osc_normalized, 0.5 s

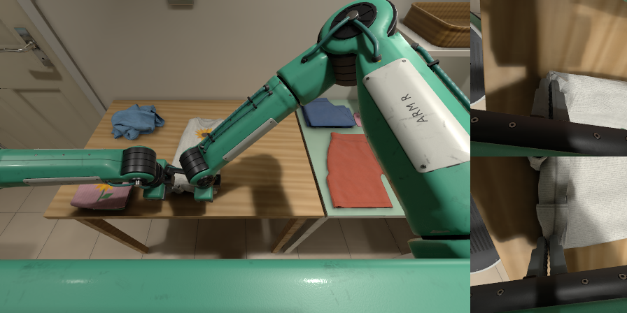R 419 86 30, 19 0 -98, 98 0 19, 5. L 427 224 28, 21 0 -98, 98 1 21, 2. Base. Head 0 53. Camera 129 2 602, 60 0 -80, 0 -100 0

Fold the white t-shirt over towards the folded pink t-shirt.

[-0.008, -0.001, -0.007, 0.000, 0.000, 0.000, 0.97, -0.002, -0.002, -0.009, 0.001, 0.008, -0.004, 0.98, 0.000, 0.000, 0.000, 0.000, 0.000]
